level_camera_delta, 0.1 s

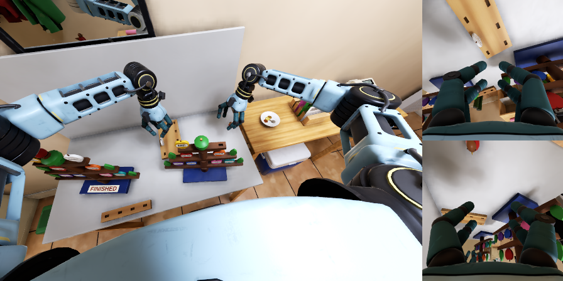R 72 511 394, -35 91 -23, 55 0 -84, 60, tips 19 -38 131, 19 38 131, -19 38 131, -19 -38 131. L -206 474 317, -4 99 -15, 97 0 -25, 19, tips 19 18 131, 19 -17 131, -19 -18 131, -19 18 131. Base. Head -14 60. Camera 660, 0 87 50, 100 0 0

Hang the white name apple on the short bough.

R500500500500500500501t500500500i500501500m500500500r500500500 L475553519499465500501i500500500m500499500r500500500 B500500500
